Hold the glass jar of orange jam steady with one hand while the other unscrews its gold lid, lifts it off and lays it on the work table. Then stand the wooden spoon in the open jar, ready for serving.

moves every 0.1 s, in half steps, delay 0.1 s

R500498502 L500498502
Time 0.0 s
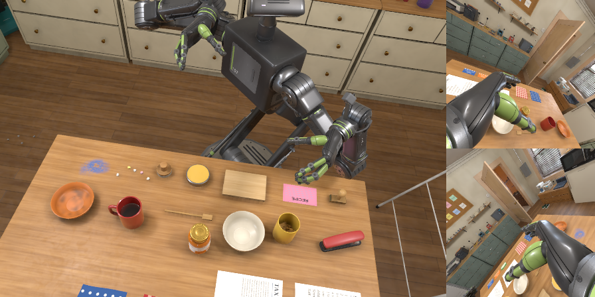C554 R494661442535527410406504465096t515488623i521606624m504606625r487607622l472604602e445686527 L559692379407535493493502600096t515512623i521394624m504394625r487393622l472396602e627748415

R500494502 L500492502
R500480502e500482498 L498480502e500482500
R497464504e500464498 L497462504e500466500
R497450504e502454500 L497450504e500454498
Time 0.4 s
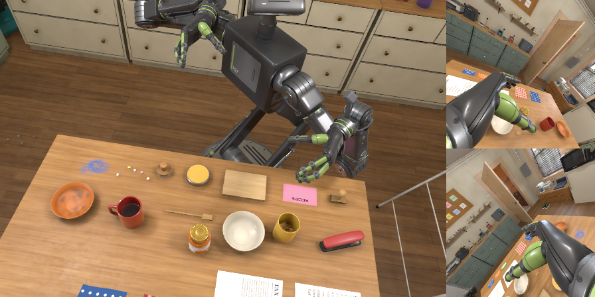C554 R494657442535527410407504465096t515488623i521606624m504606625r487607622l472604602e445684527 L559689379407535493493502600096t515512623i521394624m504394625r487393622l472396602e627746415

R497452504e502454498 L498450502e501454496
R500454502e502456498 L500452502e500456498
R500456502e502458498 L500456502e500460500
R500460502e500462498 L500460502e500464502
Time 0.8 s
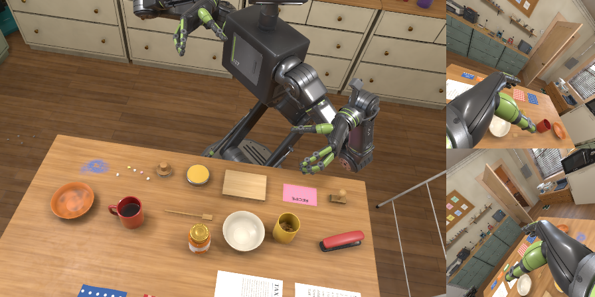C554 R494647442535527410406504465096t515488623i521606624m504606625r487607622l472604602e445674527 L559679379407536493494502600096t515512623i521394624m504394625r487393622l472396602e627736414

R500468502e498466498 L500468502e499470506
R499482504e498476500 L499482504e499484510
R497494504
hold
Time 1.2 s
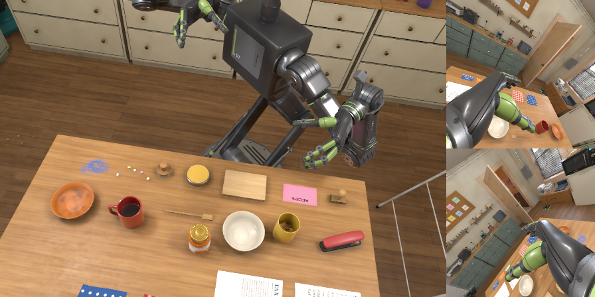C554 R494642442535527410406504465096t515488623i521606624m504606625r487607622l472604602e445667527 L559674379407535493493502600096t515512623i521394624m504394625r487393622l472396602e627729415

L500496502
hold
Lt500498501i500502501m500502500r500503500l500502501
L487510490502498498500t500496501i500505501m500505500r500505500l500503502
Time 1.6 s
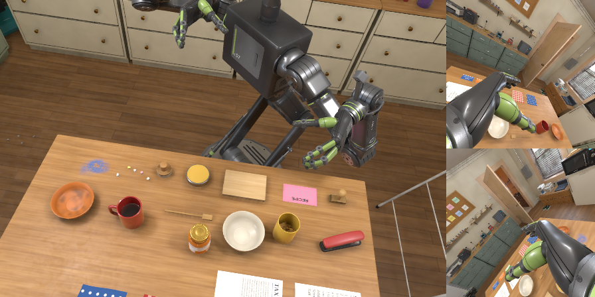C554 R494642442535527410406504465096t515488623i521606624m504606625r487607622l472604602e445667527 L559674379407535493493502600096t515512623i521394624m504394625r487393622l472396602e627729415

L469526474504494497500t500496501r500505500
L453544457506488497500t500495501m500501500r500503500l500502501
L440558448508484497500t500498500m500502500
L433568447508482497500
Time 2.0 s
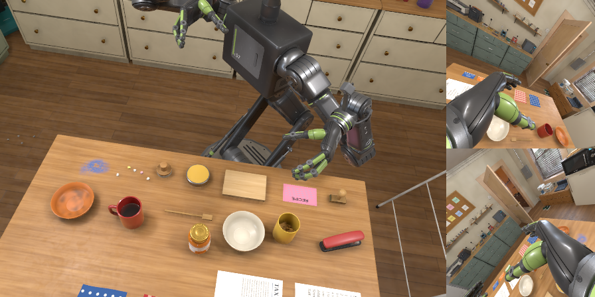C554 R494642442535527410406504465096t515488623i521606624m504606625r487607622l472604602e445667527 L553680373408538490489499599094t515507624i521399625m504398625r488399622l472399604e627730416

L428574448506478497500
L427578458504476497500
L428584468504474497500
L434580481502472498500e494462473
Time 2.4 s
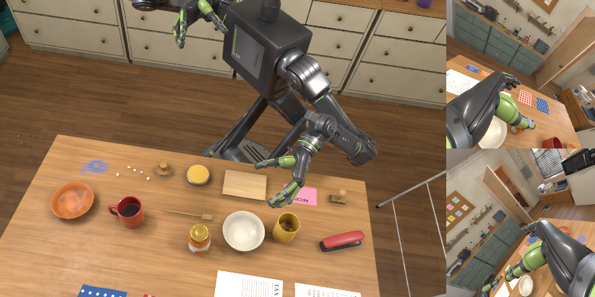C554 R494642442535527410406504465096t515488623i521606624m504606625r487607622l472604602e445667527 L536699360412541477472494596092t515506624i521399625m504400625r488399622l472399604e628727414

L443572492500474500500e492444467
L449564501498476500500e486428458
L463552507498480500500e480424457
L474538511498484500500e477442465
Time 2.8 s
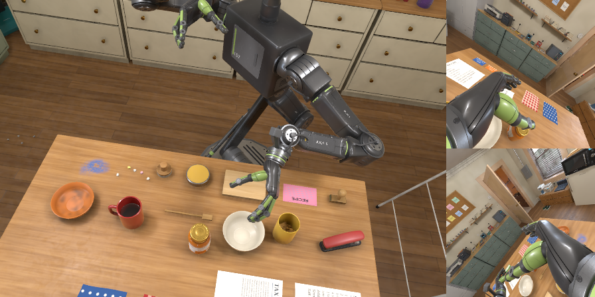C554 R494642442535527410406504465096t515488623i521606624m504606625r487607622l472604602e445667527 L525714357417542464457494590092t515506624i521399625m504400625r488399622l472399604e625716407

L484532514498486500500e473484476
L484530514498488502500e465532487
L480532515498490500500e458568496
L478534517498488500500e451578502
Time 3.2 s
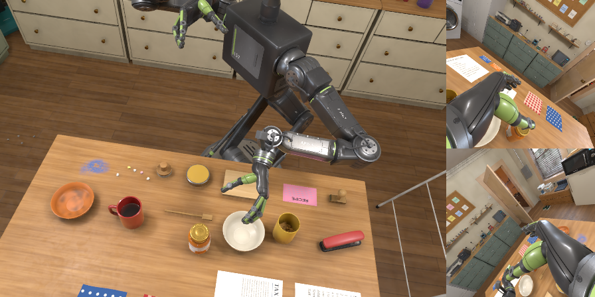C554 R494642442535527410406504465096t515488623i521606624m504606625r487607622l472604602e445667527 L520723359422540453447496585092t515506624i521399625m504400625r488399622l472399604e619712401

L470554528496482499500
L458576543494474501500
L453578548494472503500e396638553
L459566547494474503500e410620569
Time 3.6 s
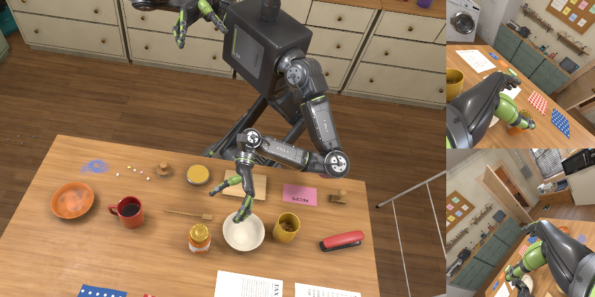C554 R494642442535527410406504465096t515488623i521606624m504606625r487607622l472604602e445667527 L513736365430538440434498575092t515506624i521399625m504400625r488399622l472399604e604734404

L473552539494478501500e432588568
L482538530494482501500e450560558
L489522519e471534536
hold
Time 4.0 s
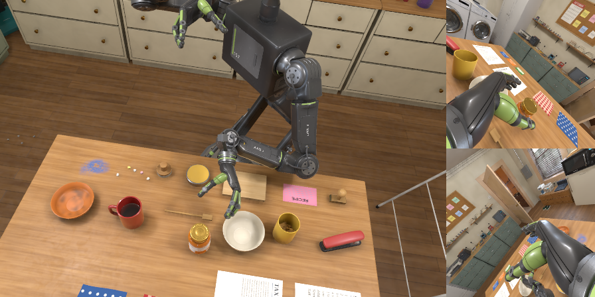C554 R494642442535527410406504465096t515488623i521606624m504606625r487607622l472604602e445667527 L507747372440535428424500564092t515506624i521399625m504400625r488399622l472399604e588754418

hold
hold
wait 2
L501496504
L501494506
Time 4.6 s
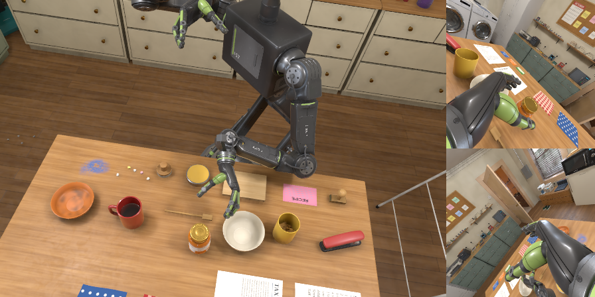C554 R494642442535527410406504465096t515488623i521606624m504606625r487607622l472604602e445667527 L507747372440534428424500564092t515506624i521399625m504400625r488399622l472399604e586756419

hold
hold
L494506497498490502500e476516517
L487516490496480503500e453530536
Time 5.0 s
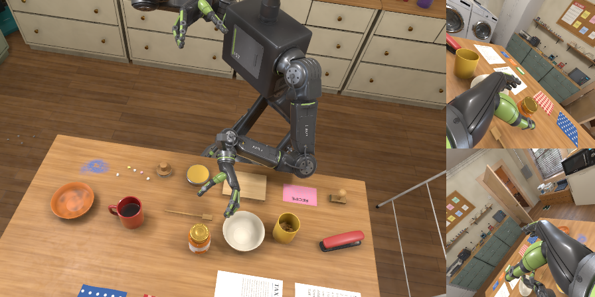C554 R494642442535527410406504465096t515488623i521606624m504606625r487607622l472604602e445667527 L507747373440534427423501564092t515506624i521399625m504400625r488399622l472399604e586756419

L480524487496472503500e433530545
L476528485496466503500e421526550
L474530482494464503500e412520555
L474532480494464503500e410512554
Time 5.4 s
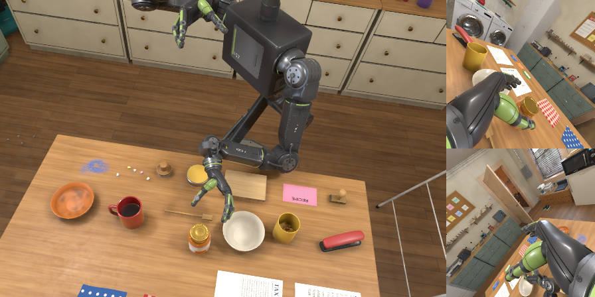C554 R494642442535527410406504465096t515488623i521606624m504606625r487607622l472604602e445667527 L504752369455531416412500548092t515506624i521399625m504400625r488399622l472399604e573762428

L475538476496466503500e412500543
L478546471496470501500
L482548465496480501500
L489546464500490502500
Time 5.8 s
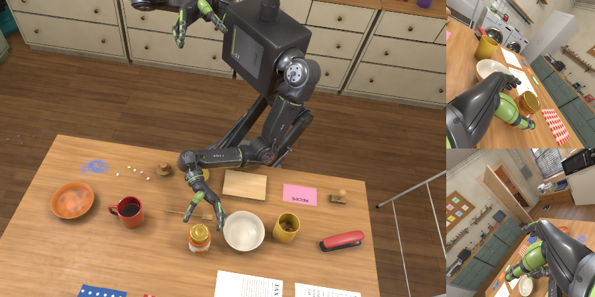C554 R494642442535527410406504465096t515488623i521606624m504606625r487607622l472604602e445667527 L499763362479526406403501522092t515506624i521399625m504400625r488399622l472399604e554762437

L496538471502496500500
L497526479500498500500t500494500i500505500m500505500r500505500
L498516488
L499510492t500494500i500505500m500505500r500505500
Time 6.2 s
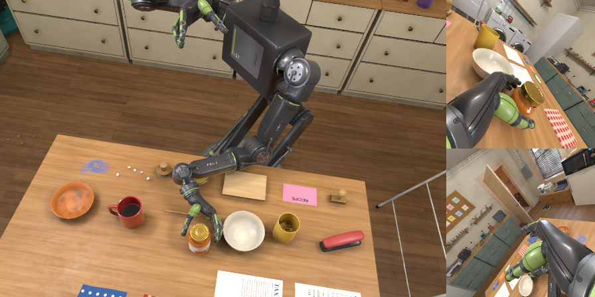C554 R494642442535527410406504465096t515488623i521606624m504606625r487607622l472604602e445667527 L497771355482525405402500519086t515503624i521403625m504402625r488402622l472399604e548759435

L501504496t500494500i500505500m500505500r500505500
L500500500t500494500i500505500m500505500r500505500
Lt500494500i500505500m500505500r500505500
Lt500494500i500505500m500505500r500505500l500496498
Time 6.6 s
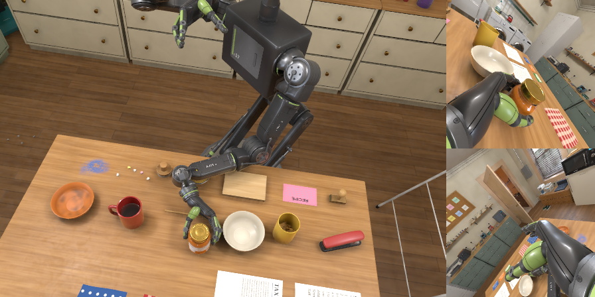C554 R494642442535527410406504465096t515488623i521606624m504606625r487607622l472604602e445667527 L497772354482525405402500519072t515496624i521409625m504409625r488408622l472399604e548759435

Lt500495500i500505500m500505500r500505500
Lt499500500i500505500m500505500r500505500
Lt500488500i500506500m500503500r500505500
Lt502464494i500517499m500509499l500501501
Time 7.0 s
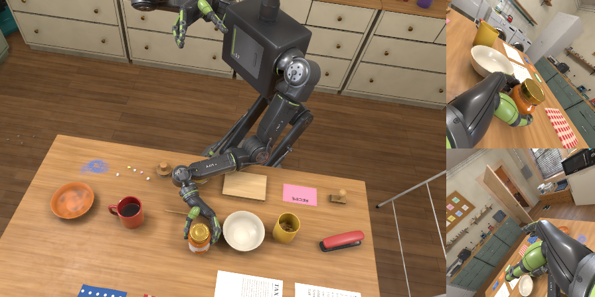C554 R494642442535527410406504465096t515488623i521606624m504606625r487607622l472604602e445667527 L497772354482525405402500519067t515494624i521412625m504412625r488413622l472396602e548759435

Lt505443482i499528496m500514497r500507500l500502501
Lt506439477i499532495m500517497r500508500l500502501
Lt506439475i499535493m500520496
Lm501521496r501509499
hold
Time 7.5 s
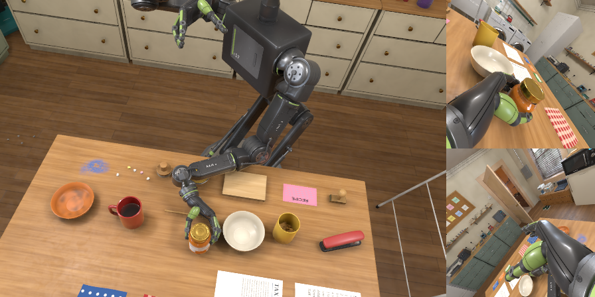C554 R494642442535527410406504465096t515488623i521606624m504606625r487607622l472604602e445667527 L497772354481526405402500519062t516490625i521413625m504412625r487413622l472398603e548759435

Lt505441475
hold
hold
L498478512500504500500
L495460522500510500500
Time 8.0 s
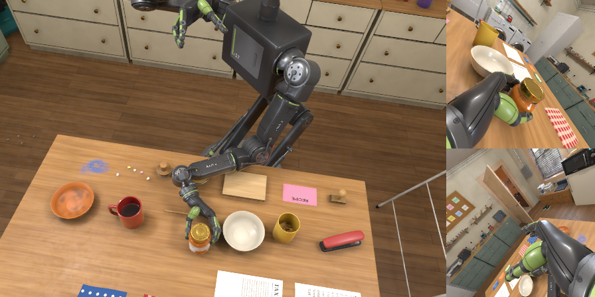C554 R494642442535527410406504465096t515488623i521606624m504606625r487607622l472604602e445667527 L497772355481526405402501520062t516490624i521413625m504412625r488413621l472398603e548759435

L492458529498522502500
L489472537500532502500
L488480541500536500500
L486484541498538500500
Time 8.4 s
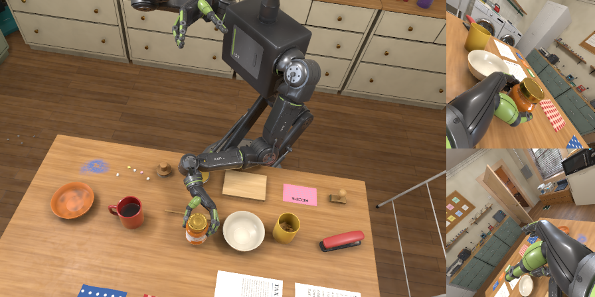C554 R494642442535527410407504465096t515488623i521606624m504606625r487607622l472604602e445667527 L494766361464527411407500537062t516490624i521413625m504412625r487413621l472398603e555763437

L486490541498538500500e559512498
L486492543498538500500e557508494
L486494543498538502500e555506495
L486494543500538502500e553504495
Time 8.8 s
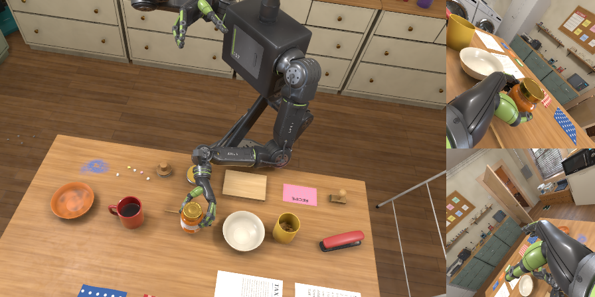C554 R494642442535527410407504465096t515488623i521606624m504606625r487607622l472604602e445667527 L490764371440526425422501562062t516490624i521413625m504412625r487413621l472398603e568766437

L486494543500536500500t504441475r501510500e550498491
L484496544498538500500
L484496542498538500500
L484496542500538500500
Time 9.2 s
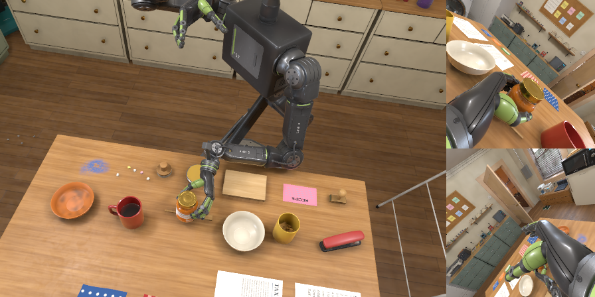C554 R494642442535527410406504465096t515488623i521606624m504606625r487607622l472604602e445667527 L485765381421526445443500582062t515490624i521413625m504412625r487413622l472398603e580766436

L484494542500538500500
L484494542498538500500e540482471
L484496540500538500500e537478469
L482498540500538502500e532478470
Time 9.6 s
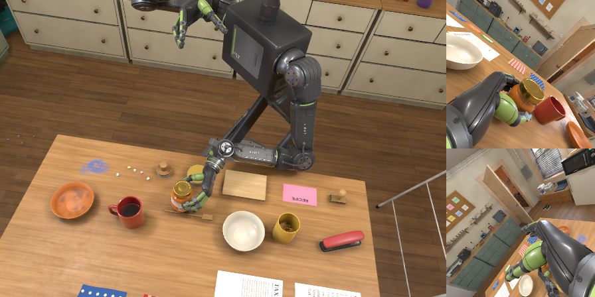C554 R494642442535527410406504465096t515488623i521606624m504606625r487607622l472604602e445667527 L481764391408526470469500595062t515490624i521413625m504412625r487413622l472398603e590763431

L482498542500536502500e527482477
L484502542500536500500e523490491
L484502542498538500500e520488489
L482504540498536500500e515482478
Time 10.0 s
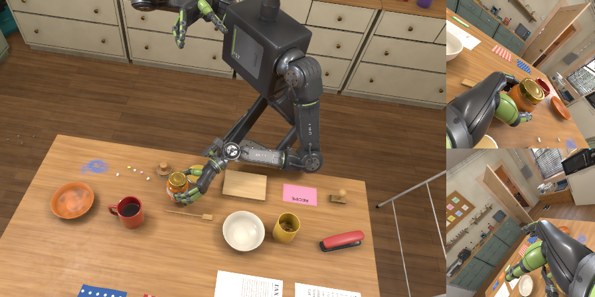C554 R494642442535527410406504465096t515488623i521606624m504606625r487607622l472604602e445667527 L477766400403526497496500600062t515490624i521413625m504412625r487413622l472398603e596760427

L486512532500530500500
L491522521500520500500e504500501
L496522512498510500500e502512518
L499518506e499514522
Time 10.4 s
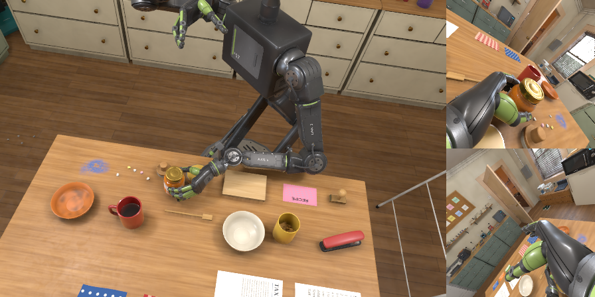C554 R494642442535527410406504465096t515488623i521606624m504606625r487607622l472604602e445667527 L474770407405526516516500599062t515490624i521413625m504412625r487413622l472398603e598758425

L499512504500502500500
L502508502
L502506502
hold
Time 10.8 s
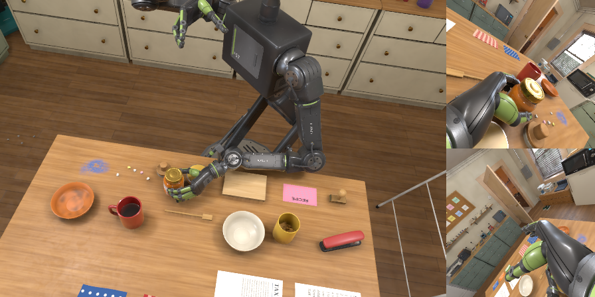C554 R494642442535527410406504465096t515488623i521606624m504606625r487607622l472604602e445667527 L473772407405526517518501598062t516490624i521413625m504412625r488413622l472398603e598760428

hold
hold
R502498502
R506502501500498498500
R513508496503494494500
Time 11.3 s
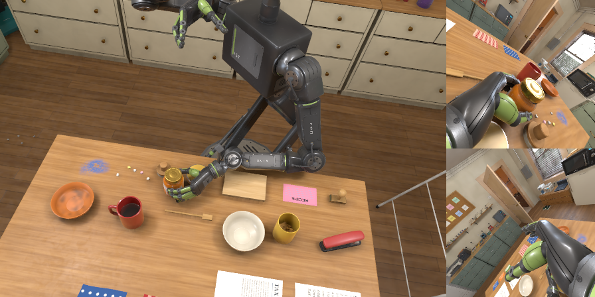C554 R494642442535527410407504465096t515488623i521606624m504606625r487607622l472604602e445667527 L473772407405526517518501598062t516490624i521413625m504412625r488413622l472398603e598760428

R519512491506490489500e501502496
R528518488506484485500e500502500
R536522487507480481500e501506496
R544528486509478475500e499510492
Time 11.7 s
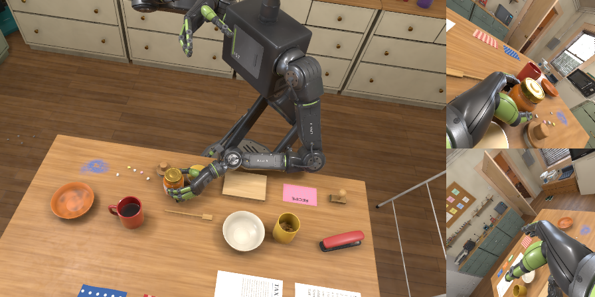C554 R499646440546526415411514456096t515488623i521606624m504606625r487607622l472604602e445668526 L473772407405526517518501598062t516490624i521413625m504412625r488413622l472398603e598760428

R551530485512474467500e501510490
R558532486515472462500e501512490 Lt503441475r501509499
R562528488516472456500e502512488
R568524491519470448500e502514486
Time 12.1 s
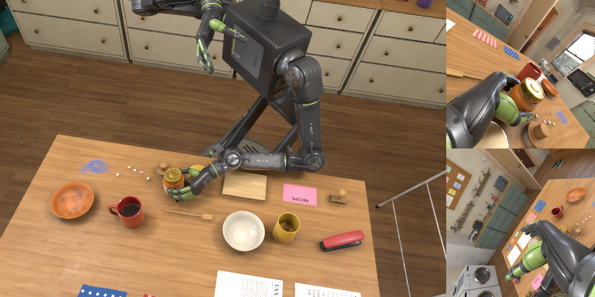C554 R510652437565521427425537445096t515488623i521606624m504606625r487607622l472604602e445670524 L473773407405526517518501598062t516490624i521413625m504412625r488413622l472398603e598760428

R568516493520470440500e500518488
R565508495521472432500e500520488
R559498494524474425500e502520486
R551486493527478419500e502522484
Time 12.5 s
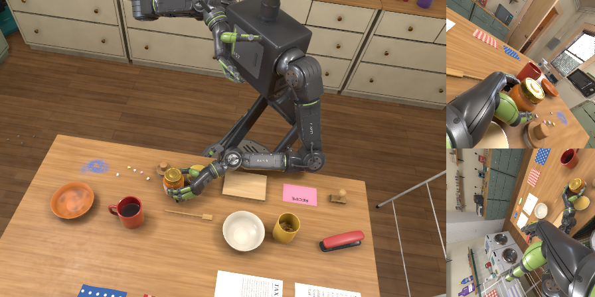C554 R527654435584492447470575441096t515488623i521606624m504606625r487607622l472604602e446673521 L473773407405526517518501598062t516490624i521413625m504412625r488413621l472398603e598760428

R536474487530482413500e502522484
R519466478533486408500e504522482
R499464466533492404500e504526482
R476466454536498400500e504530482
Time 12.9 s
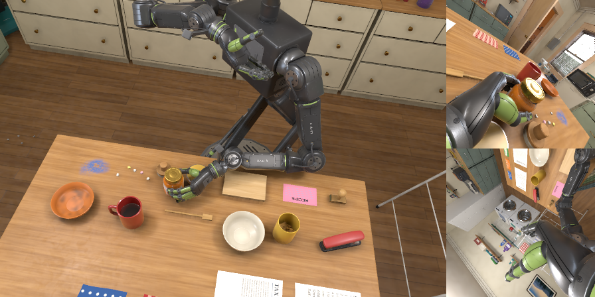C554 R534648431574455450525587458096t515488623i521606624m504606625r487607622l472604602e446677517 L473773407405526517518501598062t516490624i521413625m504412625r488413621l472398603e598760428

R453474441538504398500e507528481
R431488428540512396500
R410508419542518395500
R394534417542524397500e509528481
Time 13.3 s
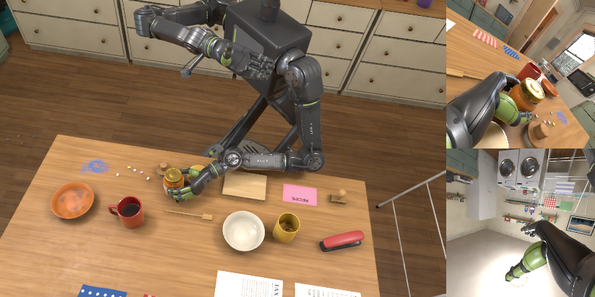C554 R522642417525432431582552478096t515488623i521606624m504606625r487607622l472604602e448683514 L473773407405526517518501598062t516490624i521413625m504412625r488413621l472398603e598760428

R382564417544532399500e508528483
R375592425545538403500e508528485
R375620439545542407500e508524487
R381646458546548411500e508524485
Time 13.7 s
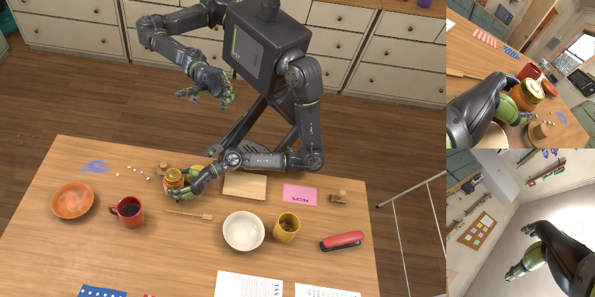C554 R494657397463464414593490464096t515488623i521606624m504606625r487607622l472604602e449689510 L473773407405526517518501598062t516490624i521413625m504412625r488413621l472398603e598760428

R390662479547554418500e510524485
R405672499547556422500e512522483
R423670520544558425500e515522482
R445660535539560422500e517518480 Lt502441475r500510500
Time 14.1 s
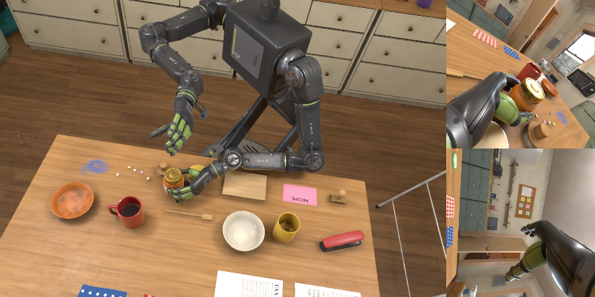C554 R469695392430529435553460425096t515488623i521606624m504606625r487607622l472604602e452695507 L473773407405526517518501598062t516490624i521413625m504412625r488413621l472398603e598760428

R471638538529564419500e524514473
R493606533518564424500e528512470
R513572524509558435500e531508468
R522548517502552442500e528500470
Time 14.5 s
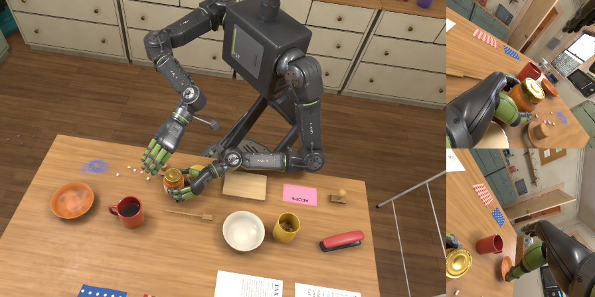C554 R462730401448583483482469407096t515488623i521606624m504606625r487607622l472604602e456699502 L473772407405526517518500598062t516490624i521413625m504412625r488413621l472398603e598759428

R524536513501548450500e526498475
R525526511500544458500e525504477
R525520509499540466500e523502481
R523518509498536471500e521504483
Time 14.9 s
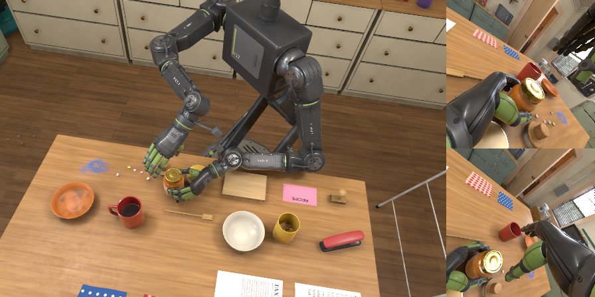C554 R468739404478597496442484420096t515488623i521606624m504606625r487607622l472604602e462699496 L473772407405526517518500598062t516490624i521413625m504412625r488413621l472398603e598759428

R521514509499532476500e518504486
R517510508501526480500e516502488
R515506506500520484500e514498488
R511504506500516488500e509498493
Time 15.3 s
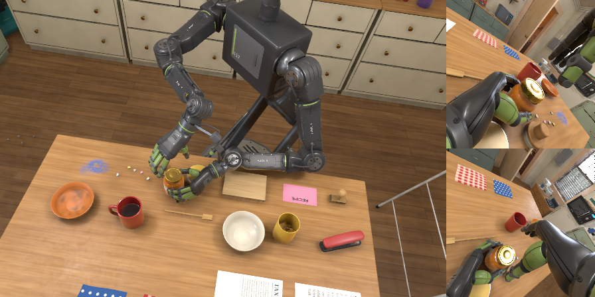C554 R473743405495600500423496436096t515488623i521606624m504606625r487607622l472604602e465700493 L473772407405526517518500598062t516490624i521413625m504412625r488413621l472398603e598759428

R509502505501510492500
hold
R501498504500502500500
R499498504
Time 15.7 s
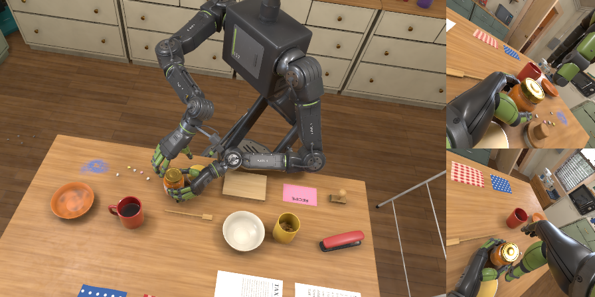C554 R475743406500600500419500441096t515488623i521606624m504606625r487607622l472604602e467700492 L473772407405526517518500598062t516490624i521413625m504412625r488413621l472398603e598759428

hold
R500498502
R498504502t500510501i500490501m500489500r500489500l500492504
R496516501t500512501i500488501m500488500r500488500l500491505e500496498
R494530501t500513501i500487501m500488500r500489500
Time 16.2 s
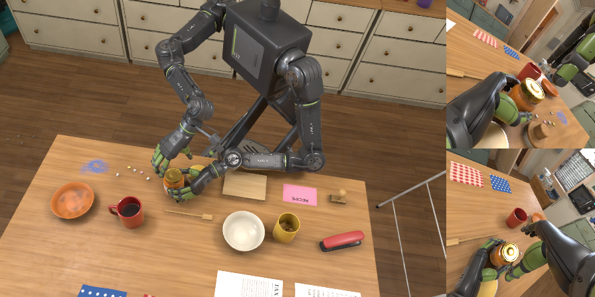C554 R475744406500600500419500441096t515490624i521603625m504604625r488604622l472603603e467700492 L473772407405526517518500598062t516490624i521413625m504412625r488413621l472398603e598759428

R492538501t500505501i500498500m500499500r500495500l501495502
R494544501500498500500t501525500i500488501m500493500r500495500l501495502
R496540501t500506500i500498500m500498500r500496500
R498534502t501526497i500487500m500491499
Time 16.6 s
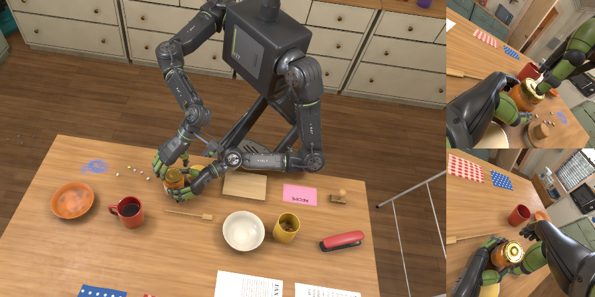C554 R473752405500600500419500441072t515506625i521591626m504594625r488593622l472593608e467703493 L473772407405526517518500598062t516490624i521413625m504412625r488413621l472398603e598760428

R500526502498500500500t499490499i500503499m500499500
R499520504t500489499
R496524503t501486499
R500512500t500493500
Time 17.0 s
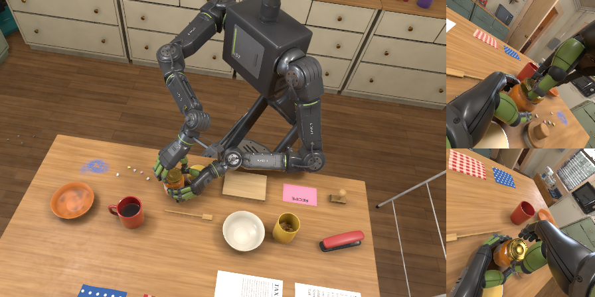C554 R473758405500600500420500441064t515509624i521587626m504589625r488590622l473591608e467707493 L473772407405526517518500598062t516490624i521413625m504412625r488413622l472398603e598760428

Rt500499500
hold
Rt500502500
Rt500506500i500495500m500495500r500495500l500496501
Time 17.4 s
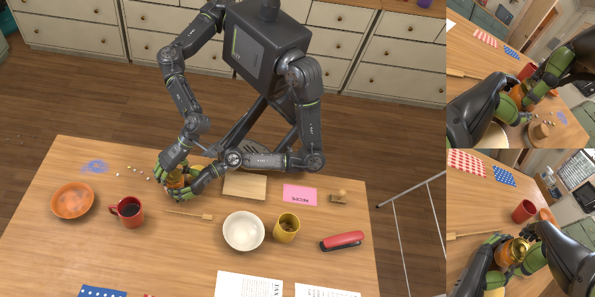C554 R473760405500600500420500441071t515503624i521589625m504589625r488590622l473591608e467708493 L473772407405526517518500598062t516490624i521413625m504412625r488413622l472398603e598760428

Rt500506500
Rt500506500i500495500m500495500r500495500l500495500
Rt500505500i500495500m500495500r500495500l500496500
Rt500505500i500495500m500495500r500495500l500496500
Rt500500501i500495500m500495500r500495500l500495500
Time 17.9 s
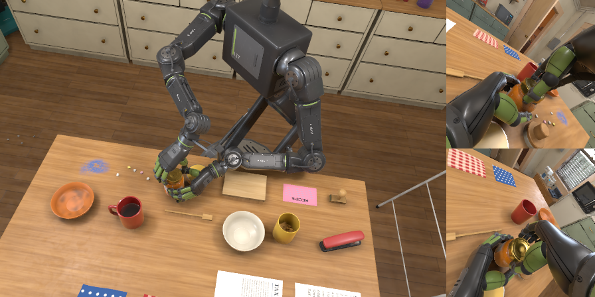C554 R473760405500600500420500441059t515509624i521583625m504583625r488584622l473585609e467708493 L473772407405526517518500598062t516490624i521413625m504412625r488413622l472398603e598760428

Rt500508500m500498500r500495500l500495500
Rt502533494i500485498m500492498
Rt505553481i499474494m500486496
Rt506559474i499468491m500482495
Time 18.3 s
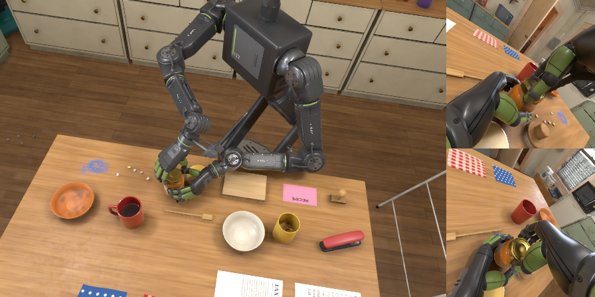C554 R473760405500600500420500441054t515512625i521580625m504582625r488577622l473579609e467708493 L473772407405526517518500598062t516490624i521413625m504412625r488413622l472398603e598760428

Rt506558474i499465490m501479495r500498500l500498500
Ri499464490m502477494r500491498l500496500
Lt501441475r501510499
Rr501491498
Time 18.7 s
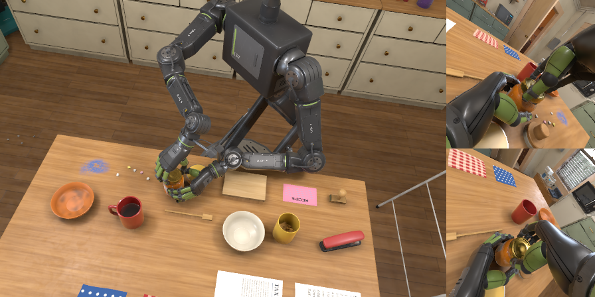C554 R474760405500600500420500441051t516515624i523579625m503583625r487576622l473577609e467708493 L473772407405526517518500598062t516490624i521413625m504412625r488413622l472398603e598760428

hold
Rt504557473r501493499
hold
R497498504500492500500
R499498504500478500500
R499498504500466500500
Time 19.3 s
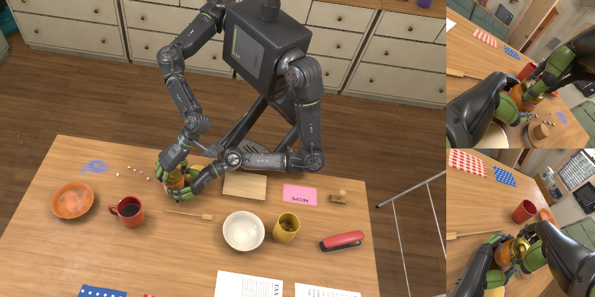C554 R473760405500600500421500439051t518515625i524578626m504582625r487574621l473575609e467708494 L473772407405526517517500598062t515490624i521413625m504412625r488413621l472398603e598760428

R501500504500460500500
R503500504500458500500t496557473i496466489r501496499e475496521
R504498503500458500500i497465489r501501500
R504498503500456500500t490556473r502504501
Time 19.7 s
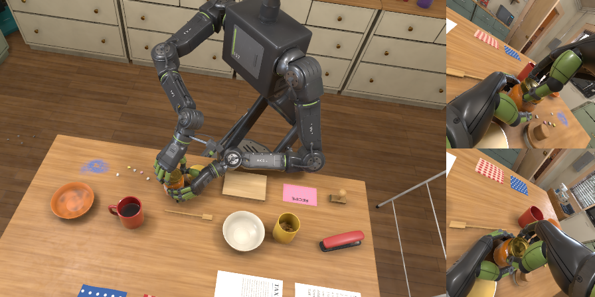C554 R473760406500600500436500423049t527516624i523579626m503580625r487571621l473575609e462708498 L473772407405526516517500599062t516490624i521413625m504412625r488413621l472398603e598760428

R501500506500458500500t489555473r502495499
R499500508500458500500t487553474m503479494r502492498
R497498508502456498500
R495500509502456500500i497470490m503478493r503489498
